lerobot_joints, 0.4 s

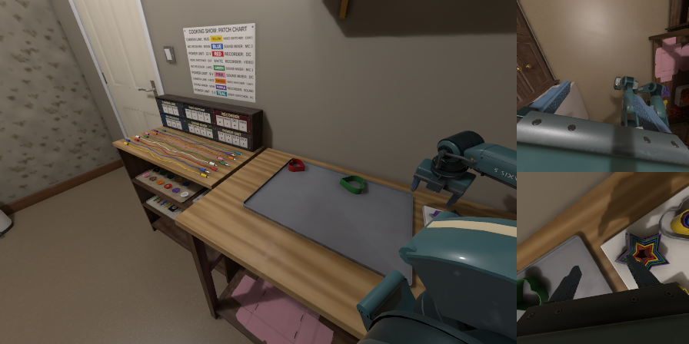R joints 92 115 -95 90 -112 75 64, 207 -749 89, 4 -41 -91, -100 -8 -1, 80. L joints 8 113 13 105 118 -103 19, 332 434 296, 0 0 -100, 0 -100 0, 110. Torso joints 325. Base. Head -32 33. Camera 105 -47 473, 71 -44 -55, -53 -85 0
{"right_j1.pos": 92.5, "right_j2.pos": 115.2, "right_j3.pos": -95.0, "right_j4.pos": 89.9, "right_j5.pos": -112.4, "right_j6.pos": 75.3, "right_j7.pos": 63.6, "right_grip.pos": 73, "left_j1.pos": 7.7, "left_j2.pos": 113.0, "left_j3.pos": 13.0, "left_j4.pos": 104.8, "left_j5.pos": 118.1, "left_j6.pos": -103.0, "left_j7.pos": 19.2, "left_grip.pos": 100, "t1.pos": 324.8, "forward.pos": 0.0, "left.pos": 0.0, "turn_left.pos": 0.0, "pan.pos": -32.0, "tilt.pos": 33.0}

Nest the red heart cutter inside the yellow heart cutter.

{"right_j1.pos": 93.2, "right_j2.pos": 104.9, "right_j3.pos": -96.4, "right_j4.pos": 90.0, "right_j5.pos": -112.9, "right_j6.pos": 73.1, "right_j7.pos": 61.5, "right_grip.pos": 73, "left_j1.pos": 7.7, "left_j2.pos": 113.0, "left_j3.pos": 13.0, "left_j4.pos": 104.7, "left_j5.pos": 118.1, "left_j6.pos": -103.1, "left_j7.pos": 19.2, "left_grip.pos": 100, "t1.pos": 325.2, "forward.pos": 0.0, "left.pos": 0.1, "turn_left.pos": 0.0, "pan.pos": -32.0, "tilt.pos": 33.1}
